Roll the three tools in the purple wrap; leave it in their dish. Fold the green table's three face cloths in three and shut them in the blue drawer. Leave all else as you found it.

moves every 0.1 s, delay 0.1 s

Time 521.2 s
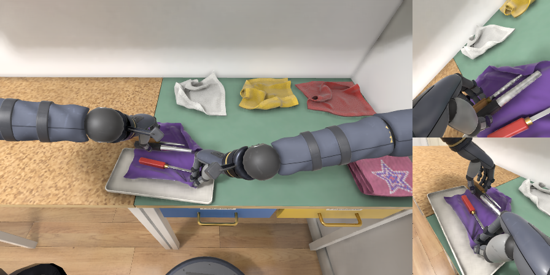C553 R494633305460588476450500587000t514540625i521550625m504548626r487547622l472549609e602563295 L460629336500600501479501402030t516476624i521431625m504431625r487432622l473434610e383550286 E505552

Re499498499 Le503492505
Re499498498 Le503492504
Re499497498 Le503492504
R500500499e499497498 Le502493503
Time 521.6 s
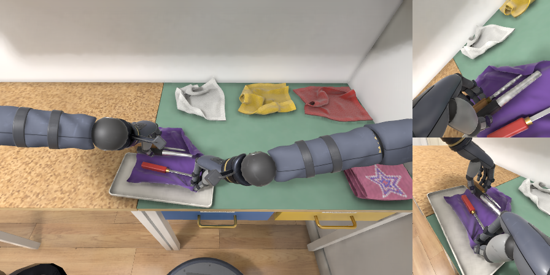C552 R494641306460588476450500587000t514540625i521550625m504548626r487547622l472549609e601569295 L460637336500600501479501402030t516476624i521430625m504431625r487432622l473434610e384554288 E505552

R500500499 L500499499
hold
hold
hold
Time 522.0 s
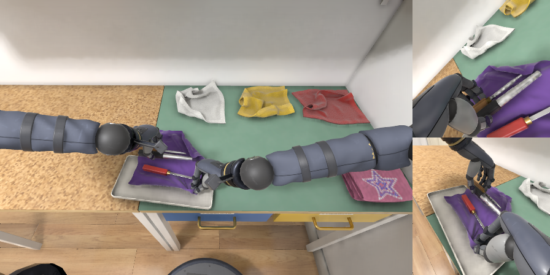C553 R494643305460588476450500587000t514540625i521550625m504548626r487547622l472549609e601571294 L460639336500600501479501402030t516476624i521430625m504431625r487432622l473434610e385555288 E505552

hold
hold
L501499487
L502500474500499500500
L502501470e496503495
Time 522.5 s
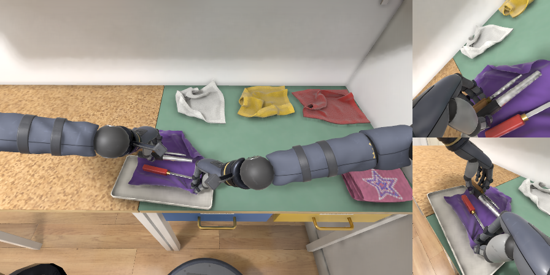C553 R494643305460588476450500587000t514540625i521550625m504548626r487547622l472549609e601571294 L460639330500600501480501402030t516476624i521430625m504431625r487432622l473434610e383556287 E505552

L501501473
L501501477499499500500
L501503479
L501504482
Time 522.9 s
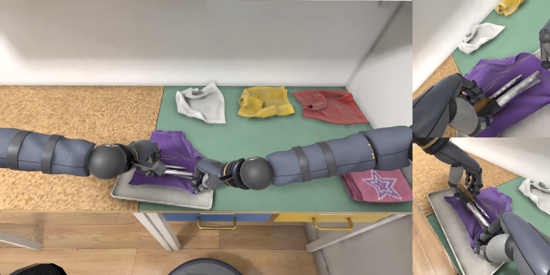C553 R494643305460588476450500587000t514540625i521550625m504548626r487547622l472549609e601571294 L461640320500600501481501402030t516476624i521430625m504431625r487432622l473434610e382559285 E505552

L501506483
L501506487
L500507491
L500506495
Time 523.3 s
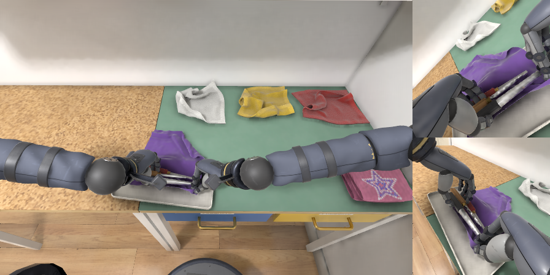C552 R494643305460588477450500587000t514540625i521550625m504548626r487547622l472549609e601571294 L461643314500600501481501402030t516476624i521430625m504431625r487432622l473434610e382562284 E505552

L500506498
L500505500e500507498
L500505500e499508497
L500505500
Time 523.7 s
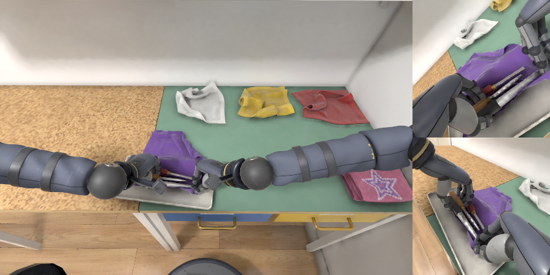C552 R494643305460588477450500587000t514540625i521550625m504548626r487547622l472549609e601571294 L461646314500600501481501402030t516476624i521430625m504431625r487432622l473434610e382564284 E505552

L500504500i500515496
hold
hold
hold
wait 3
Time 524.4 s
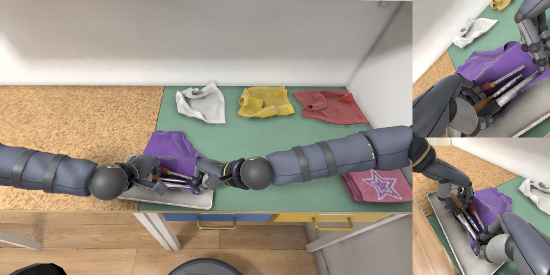C552 R494643305460588477450500587000t514540625i521550625m504548626r487547622l472549609e601571294 L461647314500600501481501402030t516476624i522430625m504431625r487432622l473434610e382565284 E505552

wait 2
R500500498 L500500497
R500499495e504507496 L499500495
R499499494e504510495 L499500494
R499500494e502509496 L499499493
R499500495e502507497 L498499493
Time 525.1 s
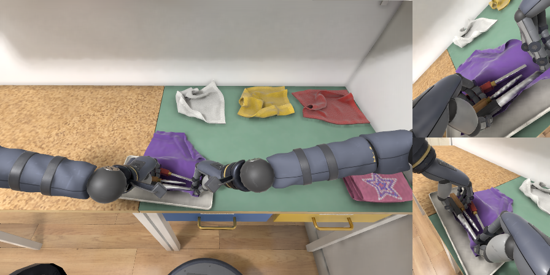C552 R494643304460588476450500587000t514540625i521550625m504548626r487547622l472549609e602574293 L461647312500600501481501402030t516476624i522430625m504431625r487432622l473434610e381565283 E505552

R499500495 L498500494
R499500495 L499500494
R499499494 L499499494
R499499494 L499499494
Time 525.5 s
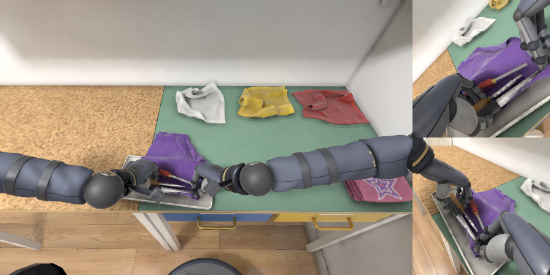C553 R494643301460588476450500587000t514540625i521550625m504548626r487547622l472549609e603576292 L460647309500600501481501402030t516476624i522430625m504431625r487432622l473434610e380566281 E505552

R499500495 L499499494
R499500495 L499500494
R499500494 L499500495
L499500497
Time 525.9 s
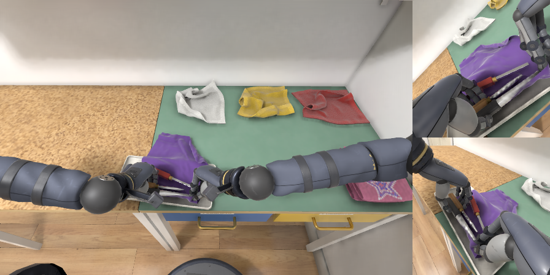C552 R493643299460589477450500587000t514540625i521550625m504548626r487547622l472549609e603577292 L459647307500600501481501402030t516476624i522430625m504431625r487432622l473434610e380566280 E505552

hold
L500499499
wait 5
Lt502471490
hold
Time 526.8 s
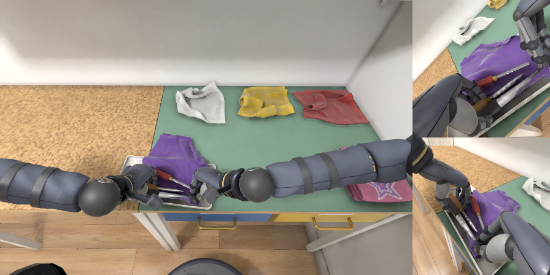C552 R493643299460588476450500587000t514540625i521550625m504548626r487547622l472549609e603578292 L459647306500600501481501402030t516476624i522430625m504431625r487432622l473434610e379567280 E505552

hold
Lt501471490
Li499516496
hold
hold
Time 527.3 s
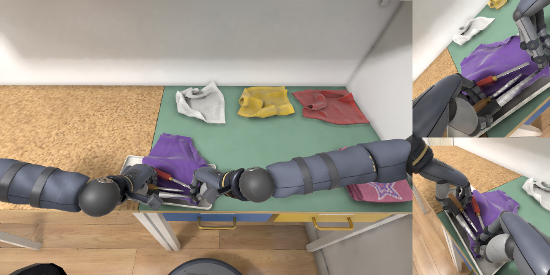C552 R493643299460588477450500587000t514540625i521550625m504548626r487547622l472549609e603578292 L459647306500600501481501402030t517476624i522430625m504431625r487432622l473434610e379567280 E505552

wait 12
Lt500472490
hold
L500499500
L499494501
L498487502
L496485503
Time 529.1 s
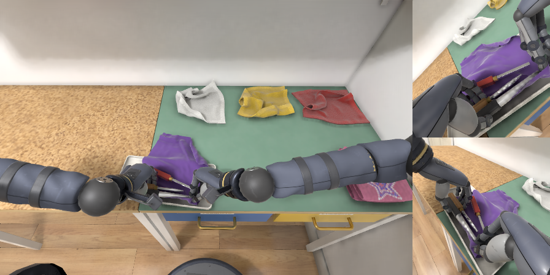C553 R493643299460588476450500587000t514540625i521550625m504548626r487547622l472549609e603578291 L459645306500600501481501402030t516476624i521430626m504431625r487432622l473434610e378565279 E505552

L493486505
L489488508
L486490512
L480491519
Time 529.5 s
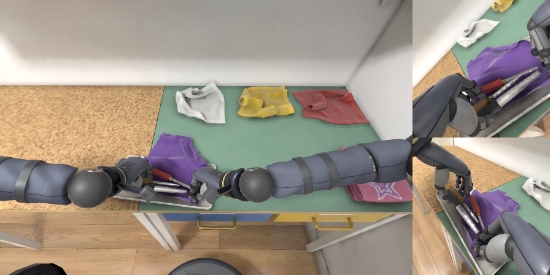C552 R493643299460588476450500587000t514540625i521550625m504548626r487547622l472549609e602578292 L455640309500600501481501402030t516476624i521430626m504431625r487432622l473434610e374561273 E505552

L474492526
L470493530e490488479
L469494531
L469496531
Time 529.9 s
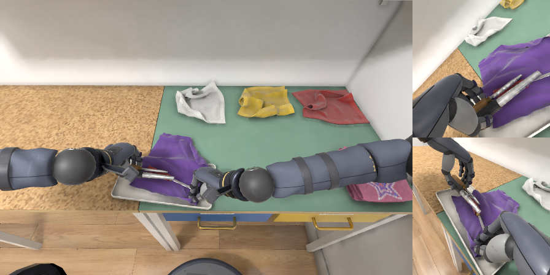C552 R493643299460588477450500587000t514540625i521550625m504548626r487547622l472549609e603578292 L445637319500600500481500402030t516476624i521430626m504431625r487432622l473434610e371557266 E505552

L470498530
L469501530
L467502531
L466504532
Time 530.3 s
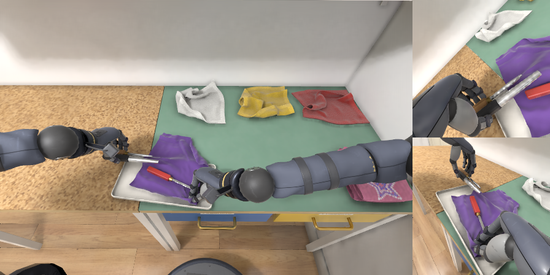C552 R493643299460588477450500587000t514540625i521550625m504548626r487547622l472549609e603578292 L430637334500600500481500402030t516476624i521430626m504431625r487432622l473434610e369556261 E505552

L467505532
L470506529
L474507525
L480508519
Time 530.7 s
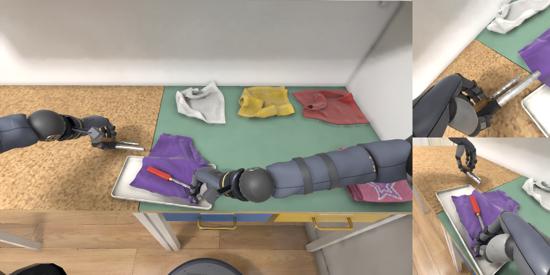C553 R493643299460588477450500587000t514540625i521550625m504548626r487547622l472549609e603578291 L416639347501600500481501402030t516476624i521430626m504431625r487432622l473434610e370555264 E505552

L486509512
L492512507
L495514504
L497511502
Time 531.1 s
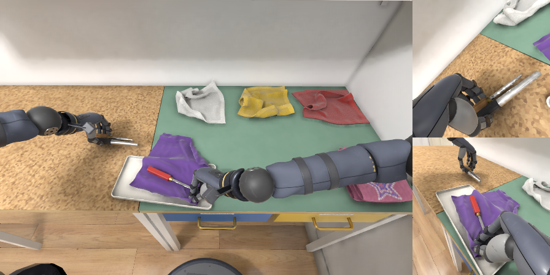C552 R493643299460588477450500587000t514540625i521550625m504548626r487547622l472549609e603578292 L410644352500600501481501402030t516476624i521430626m504431625r487432622l473434610e371556267 E505552

L500508500
L501505500
L500504500
hold
